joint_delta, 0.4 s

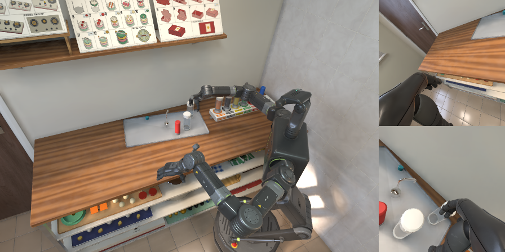R joints 87 47 -78 82 50 -88 73, 604 -355 1015, 0 0 -100, 76 -65 0, 70, tips 15 4 124, 24 89 125, 6 89 125, -10 40 66, -21 39 60. L joints 117 66 -100 103 80 -71 38, 511 339 1109, 0 0 -100, -100 0 0, 96, tips 15 12 123, 21 -106 124, 4 -106 125, -13 -107 122, -28 -104 102. Torso joints 304. Base. Camera 267 958 2064, 20 -71 -68, -95 -31 4

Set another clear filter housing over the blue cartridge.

R505392478384487523513501t500500500i500500500m500500500r500500500l500500500 L501501500502500499500500 B500500500
